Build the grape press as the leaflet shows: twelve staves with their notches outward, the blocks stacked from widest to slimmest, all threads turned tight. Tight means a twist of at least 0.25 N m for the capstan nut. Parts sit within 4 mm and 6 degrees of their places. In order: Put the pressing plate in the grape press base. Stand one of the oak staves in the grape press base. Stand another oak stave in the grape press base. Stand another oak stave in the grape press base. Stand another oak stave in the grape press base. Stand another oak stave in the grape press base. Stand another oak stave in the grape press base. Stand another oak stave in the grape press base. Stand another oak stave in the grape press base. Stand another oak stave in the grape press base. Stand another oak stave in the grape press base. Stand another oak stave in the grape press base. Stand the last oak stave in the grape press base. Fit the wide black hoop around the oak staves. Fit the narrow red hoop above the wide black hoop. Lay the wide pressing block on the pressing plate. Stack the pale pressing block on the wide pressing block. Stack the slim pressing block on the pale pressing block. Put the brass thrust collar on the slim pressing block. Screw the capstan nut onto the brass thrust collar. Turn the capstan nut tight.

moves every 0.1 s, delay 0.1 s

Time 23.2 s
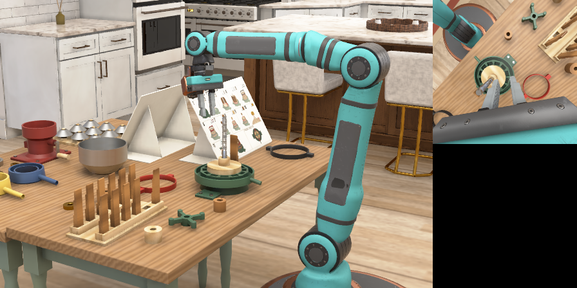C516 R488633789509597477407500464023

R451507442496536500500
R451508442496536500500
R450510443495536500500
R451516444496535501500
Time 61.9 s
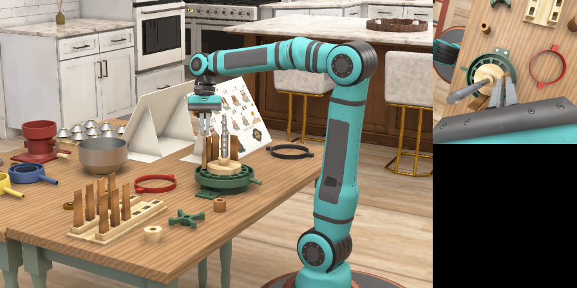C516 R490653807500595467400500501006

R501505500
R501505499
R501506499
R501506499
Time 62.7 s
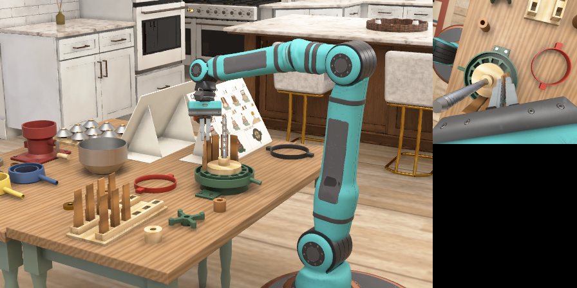C516 R490657807501594467400501501006

R500505499
hold
hold
R501500499500500500517
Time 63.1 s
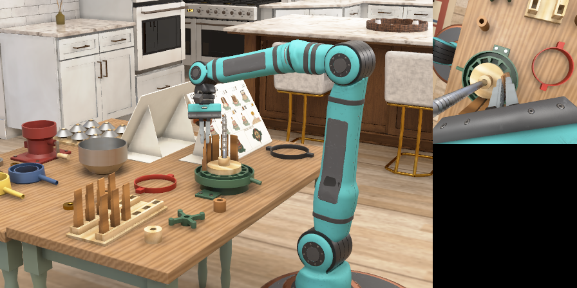C516 R489659807501594467400502501006

hold
hold
hold
hold
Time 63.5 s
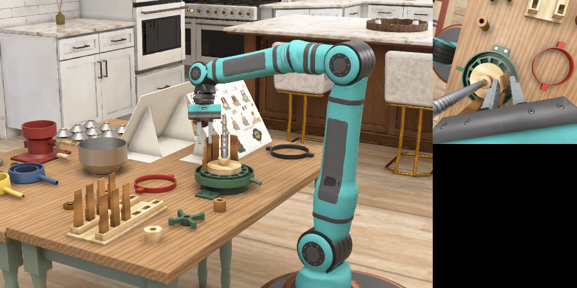C516 R490660807501594467400502501023

R501493500
R500486500
R499473498
R497462495500501500500
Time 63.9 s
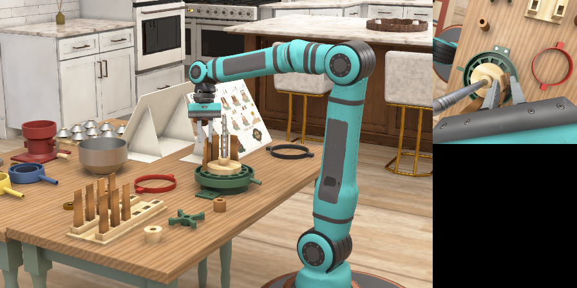C516 R490658807501594467400502501023

R489455487500502500500
R479455478500504500500
R467465466500507500500
R458477457500509500500
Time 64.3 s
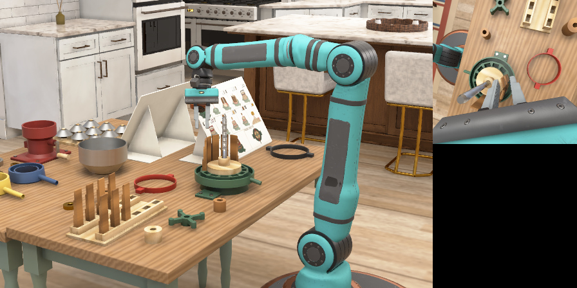C516 R484642802500595468400502504023

R452490450500510500500
R449500448500511501500
R448505447500511501500
R448508447500511501500
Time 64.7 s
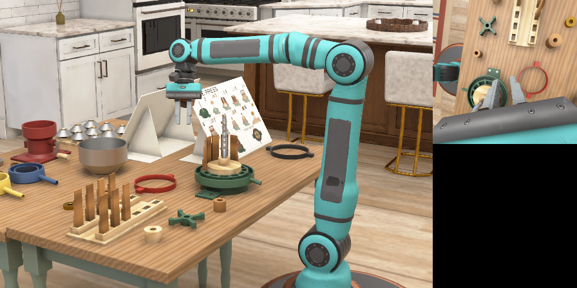C516 R468639785496595469401502517023

R448509447499511501500
R448510447499511501500
R449509447499511502500
R449510447499511501500
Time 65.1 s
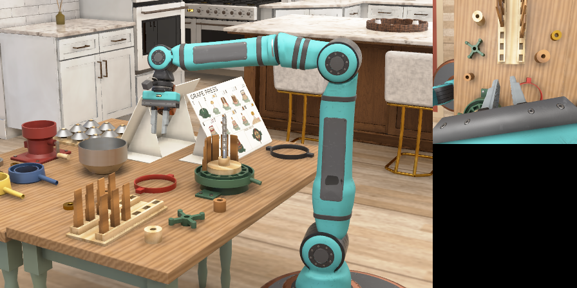C516 R451642769493595469404502528023

R449511448499511501500
R449513449500510501500
R454518453500509501500
R460524459500508502500
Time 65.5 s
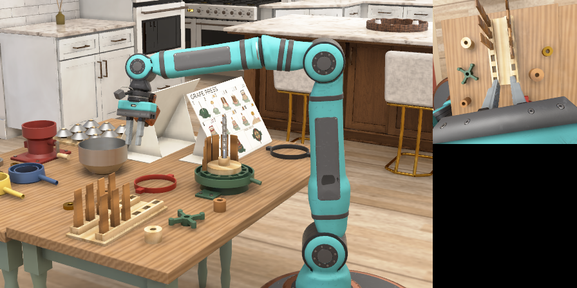C516 R433646751489595471408501540023

R472529470499506501500
R482531481499504501500
R492526492
R498519497
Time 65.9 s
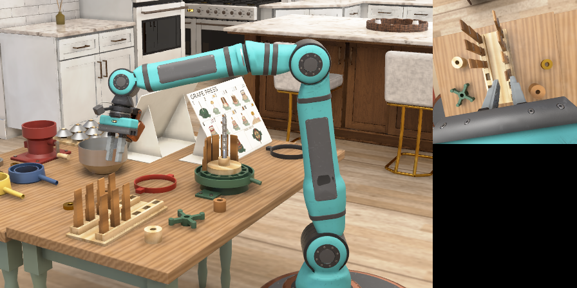C516 R422655739486595472412501547023

R500510500
hold
R501500501
hold
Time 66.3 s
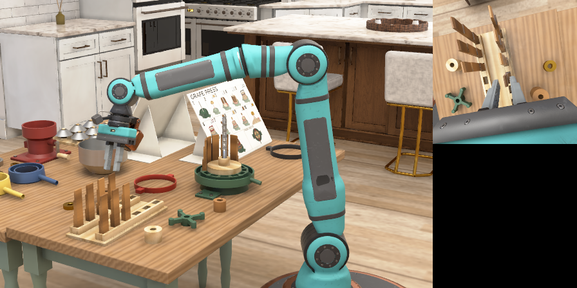C516 R421661738485595471412500547023

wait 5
R502498501
hold
hold
R501499501
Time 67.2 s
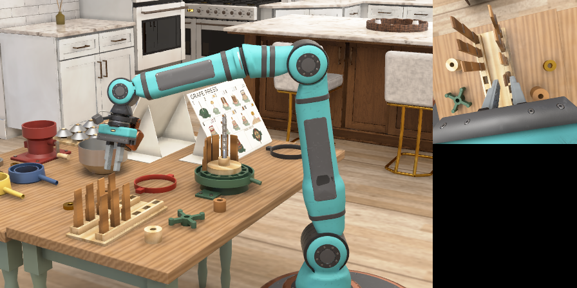C516 R421660738485595471412500547023

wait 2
R501502500500501500500
R501505501
R501511501500501501500
R501514501
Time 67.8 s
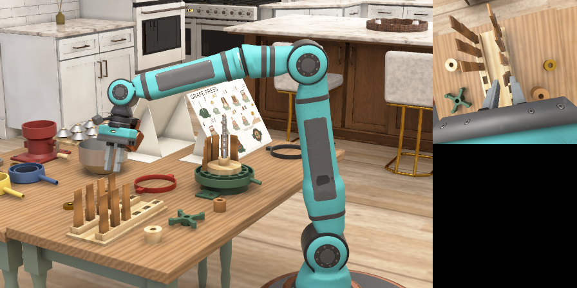C516 R421662738485595472412500548023

R501513500
R501510500
hold
R502501501500500500477
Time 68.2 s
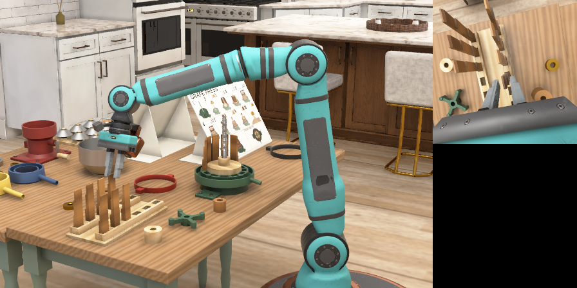C516 R421666738484595472413500549023

hold
hold
hold
R501498500
R501492500
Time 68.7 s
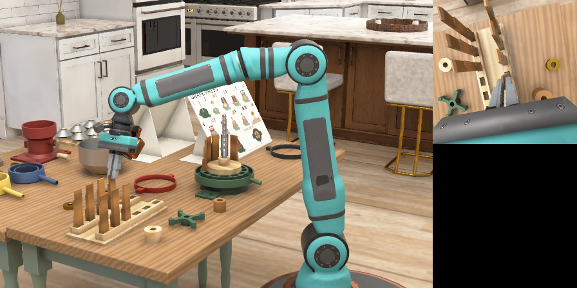C516 R421667738484595472413500549006

R501484500
R501471500
R501460501
R506452505500498500500
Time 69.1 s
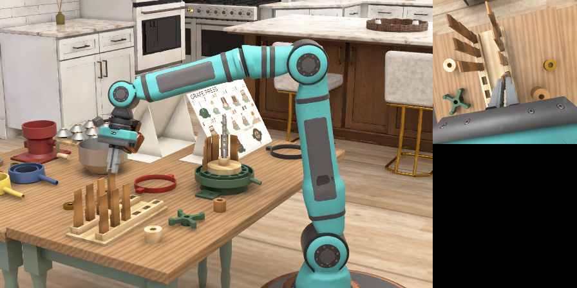C516 R421661738484595472413500549006

R513449511500495500500
R528453522500489500500
R542461534500483500500
R554471544500479500500
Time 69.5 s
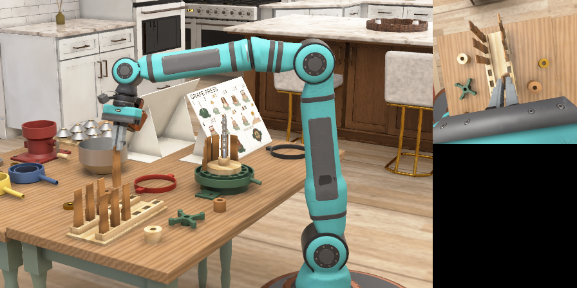C516 R427644743486595471409500541006

R559480549500477499500
R561485550500475499500
R562487551500475499500
R562488551500475499500
